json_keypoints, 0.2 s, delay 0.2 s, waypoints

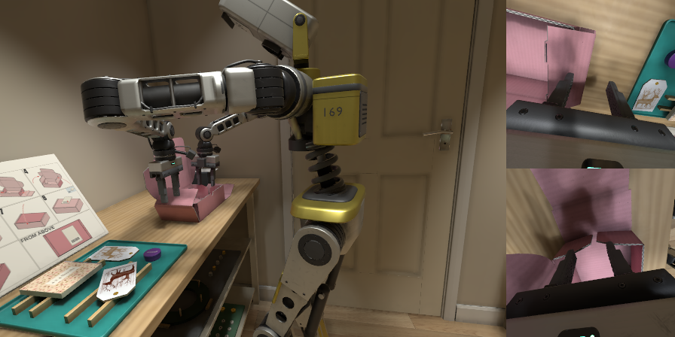R 499 -79 877, 7 1 -100, -97 -25 -7, 51. L 423 179 907, 0 -1 -100, -24 97 -1, 56. Base. Camera -211 703 1141, 51 -84 -20, -86 -50 -6
{"right": {"points": [490.7, -80.0, 996.5, 533.4, -70.0, 879.3, 464.6, -87.6, 874.3]}, "left": {"points": [422.9, 179.7, 1026.5, 413.9, 215.7, 906.3, 432.5, 142.0, 906.8]}, "base": [0.0, 0.0, 0.000]}

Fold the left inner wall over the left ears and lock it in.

{"right": {"points": [490.4, -81.1, 983.4, 533.0, -70.4, 866.3, 464.6, -87.6, 861.1]}, "left": {"points": [417.8, 185.5, 1001.4, 426.2, 183.9, 875.8, 444.7, 114.6, 900.9]}, "base": [0.1, 0.1, 0.000]}
